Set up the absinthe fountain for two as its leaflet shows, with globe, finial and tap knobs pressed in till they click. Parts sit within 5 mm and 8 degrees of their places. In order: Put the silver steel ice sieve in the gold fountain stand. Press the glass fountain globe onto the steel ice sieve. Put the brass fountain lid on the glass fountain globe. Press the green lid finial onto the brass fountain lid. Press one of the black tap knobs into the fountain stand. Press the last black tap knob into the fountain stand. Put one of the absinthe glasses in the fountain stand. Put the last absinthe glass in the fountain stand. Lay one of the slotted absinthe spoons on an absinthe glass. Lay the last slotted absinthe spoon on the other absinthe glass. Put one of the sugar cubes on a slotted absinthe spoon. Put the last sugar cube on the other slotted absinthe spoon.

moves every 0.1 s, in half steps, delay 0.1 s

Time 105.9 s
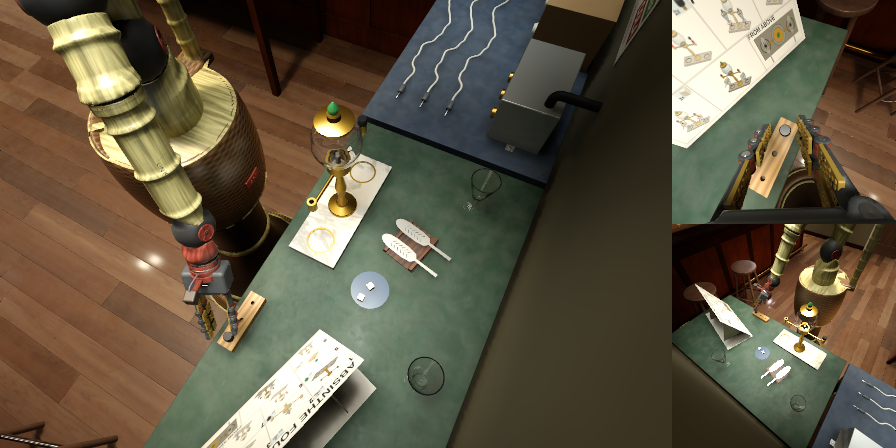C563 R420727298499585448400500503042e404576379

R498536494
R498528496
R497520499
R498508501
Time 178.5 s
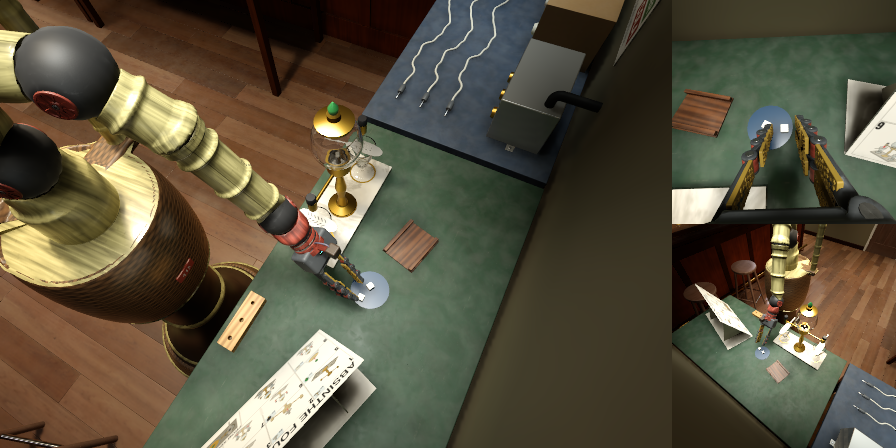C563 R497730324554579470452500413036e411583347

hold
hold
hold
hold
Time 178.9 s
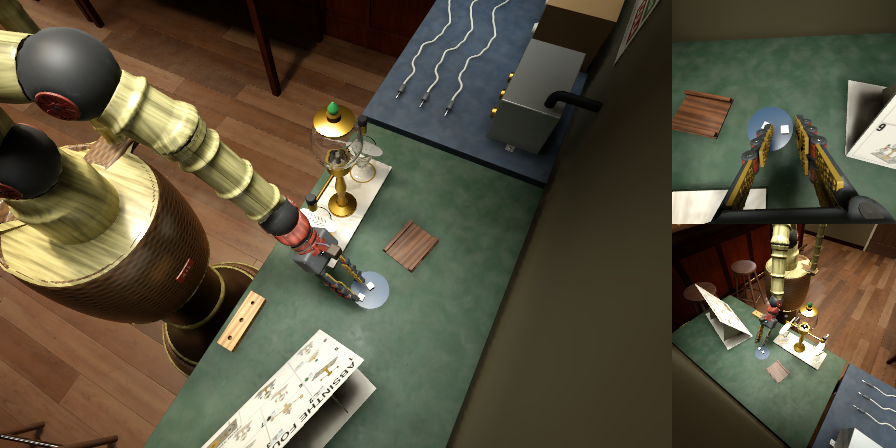C563 R498730323554579470452500413036e411583347

R503512497500500500492e523514497
R508528493e536524492
R510538492e537530491
R506534493
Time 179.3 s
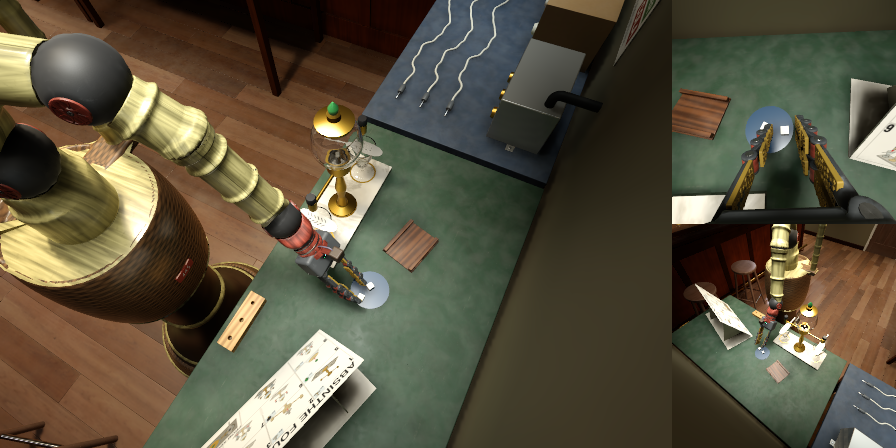C563 R499735323553579470452499412036e414586346

R502526495501500497500
R499518498
R497510499
hold
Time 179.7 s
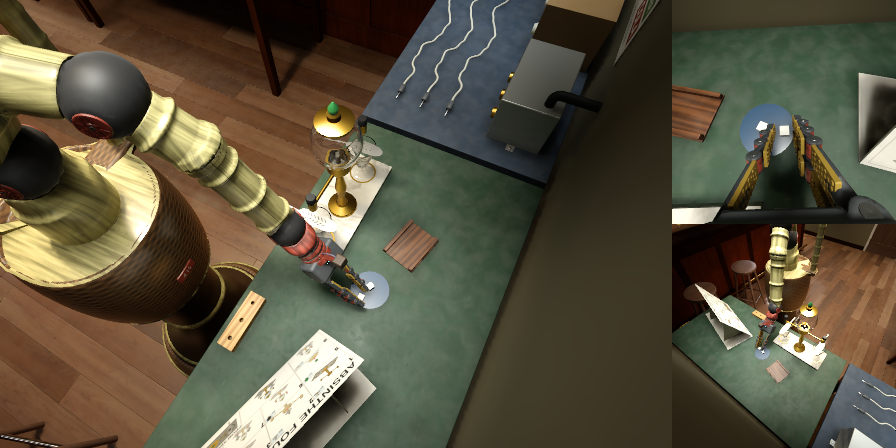C563 R501741322554579470451500413028e417591345

hold
R497496499500500500472
hold
hold
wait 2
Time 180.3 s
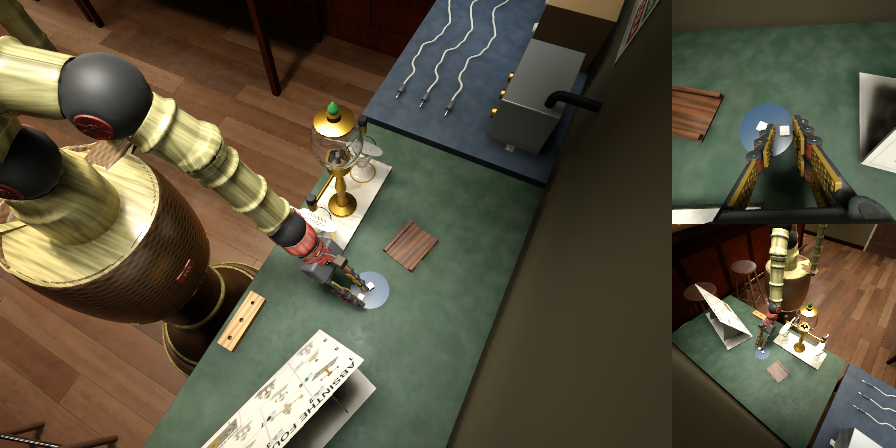C563 R501741322554579470452500413027e418592345

hold
hold
hold
hold
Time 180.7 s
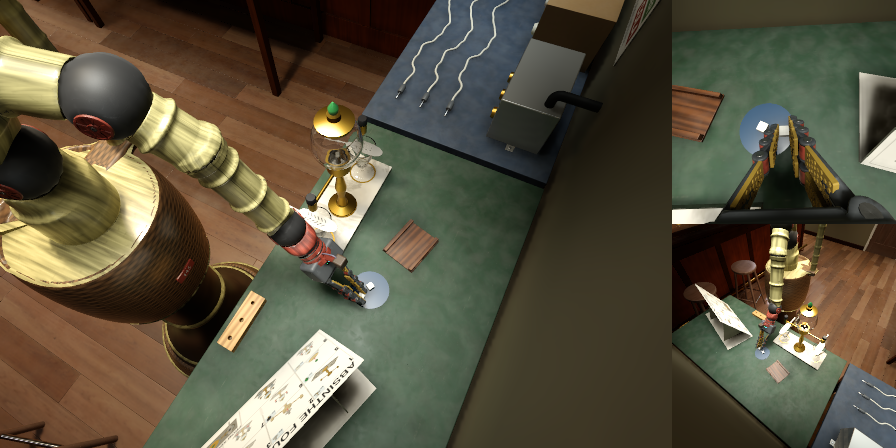C563 R501741322554579470452500413015e418592345

hold
hold
hold
R497478499
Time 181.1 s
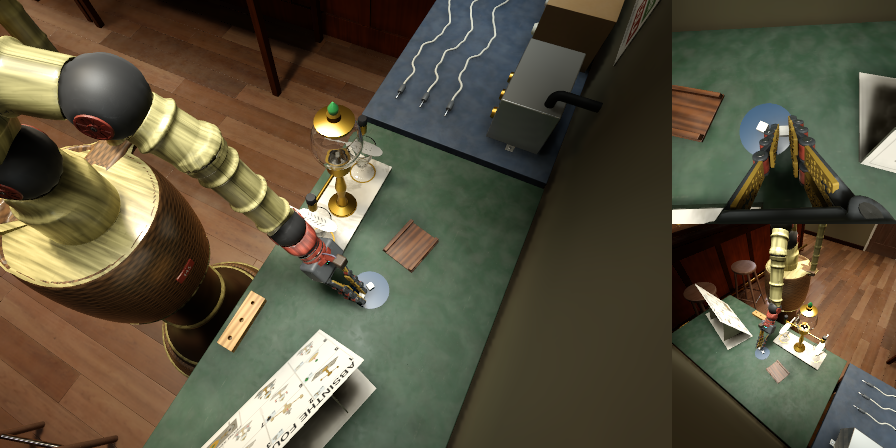C563 R501741322554579470451500413015e418592345

R496456500
R484434504
R470426510
R445426520
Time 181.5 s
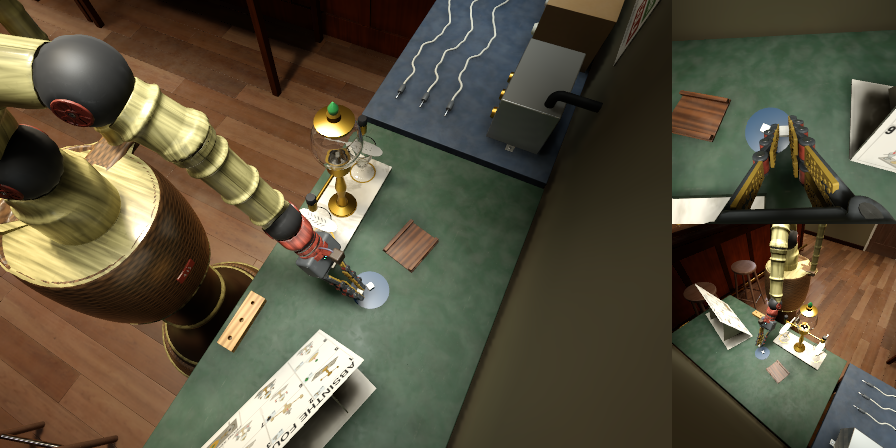C563 R499732323554579470452500412015e414585346

R423434529
R412438533498502501500
R411440536
R413442542501502502500
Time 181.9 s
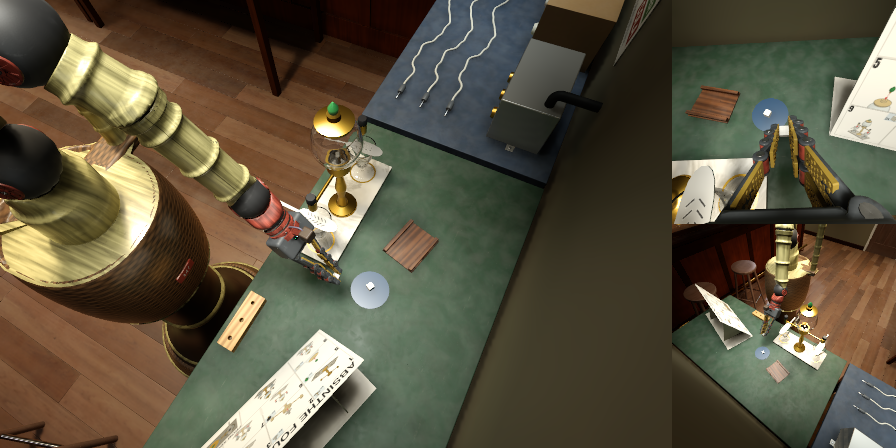C563 R483718329555578470451500413015e402571349

R418444548501502502500
R425448560501502502500
R434452572501502502500
R446458585
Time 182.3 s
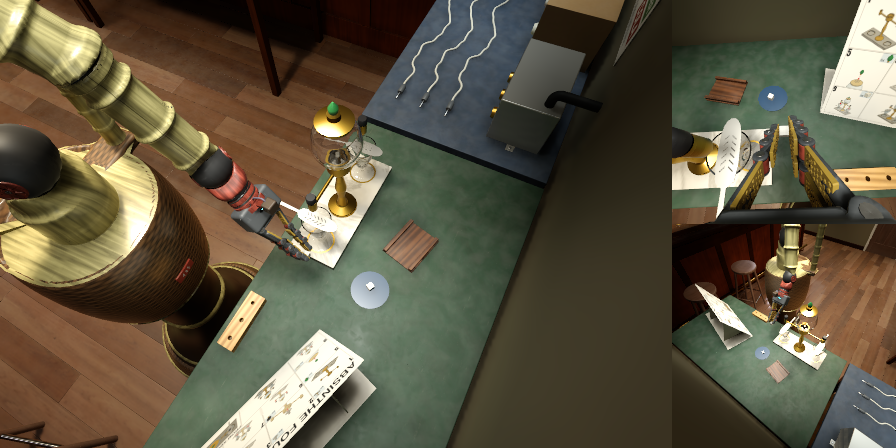C563 R467706341554578469450501413015e388559354

R456464593501502502500
R467472600
R477476604
R490480608
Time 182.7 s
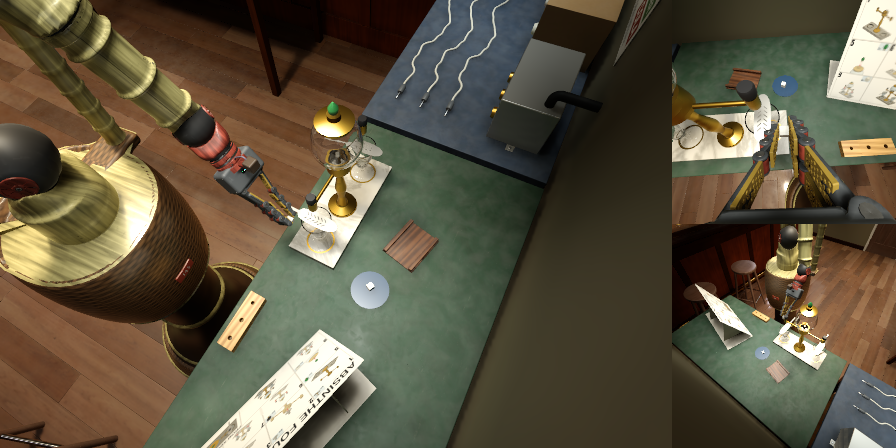C563 R459700361553579469449500414015e384550363

R503482609500498500500
R518486607499498498500
R529490605498498496500
R541496602498498494500
